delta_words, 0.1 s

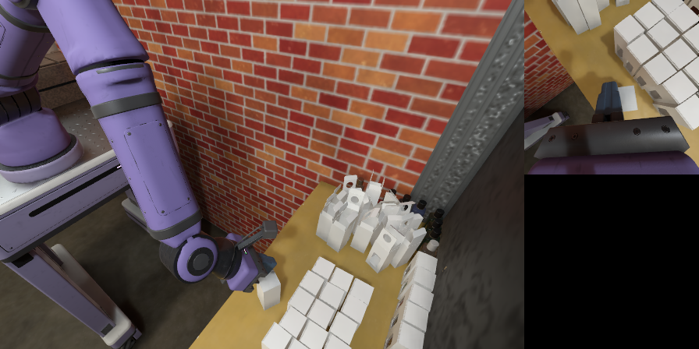R 0 484 270, 66 70 26, 42 -6 -90, 0. Camera 601, -1 65 76, 100 2 0

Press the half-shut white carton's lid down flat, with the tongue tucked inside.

R down 4 away 1
